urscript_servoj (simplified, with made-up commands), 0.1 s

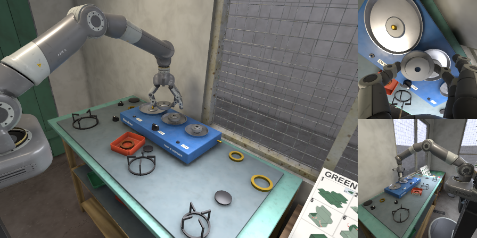R joints -19 55 -10 62 -12 75 27, 749 165 1032, 1 -1 -100, 79 -62 1, 76, tips 0 -51 176, 30 94 176, 0 49 178, -30 94 177. Torso joints 867. Base. Camera 125 -688 1515, 57 66 -48, 77 -63 5
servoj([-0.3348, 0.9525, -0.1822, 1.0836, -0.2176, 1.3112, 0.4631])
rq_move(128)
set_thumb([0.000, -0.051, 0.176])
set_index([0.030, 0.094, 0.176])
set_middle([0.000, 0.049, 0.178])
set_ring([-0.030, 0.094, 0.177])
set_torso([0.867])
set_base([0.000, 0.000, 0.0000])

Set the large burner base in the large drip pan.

servoj([-0.3974, 0.9997, -0.1830, 0.9931, -0.2299, 1.3626, 0.5172])
rq_move(152)
set_thumb([0.000, -0.037, 0.174])
set_middle([0.000, 0.028, 0.175])
set_base([0.000, 0.000, 0.0002])
